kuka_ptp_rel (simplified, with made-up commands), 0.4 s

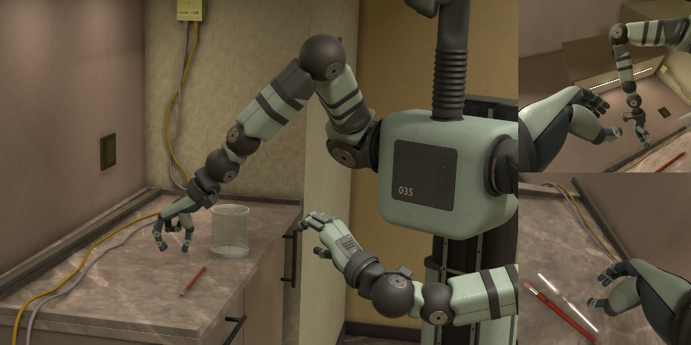R joints 138 -16 -30 123 -1 1 52, 449 -387 78, -1 -2 -100, 50 -86 1, 33, tips 13 17 104, 20 62 106, 6 62 105, -8 34 55. L joints 63 41 93 98 -22 -45 -87, 436 -28 174, -21 -94 -25, -16 29 -94, 36, tips 12 -15 104, 17 -64 105, 3 -63 106, -10 -64 102. Torso joints 698. Camera 1569 872 609, -72 -66 -22, -68 73 2

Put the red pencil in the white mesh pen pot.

R: PTP_REL {A1 4.53, A2 0.22, A3 12.38, A4 1.32, A5 9.75, A6 -2.83, A7 4.68}
R: GRIP(32.8)
L: PTP_REL {A1 -0.02, A2 -0.03, A3 0.00, A4 -0.05, A5 0.00, A6 -0.03, A7 -0.01}
L: GRIP(36.5)
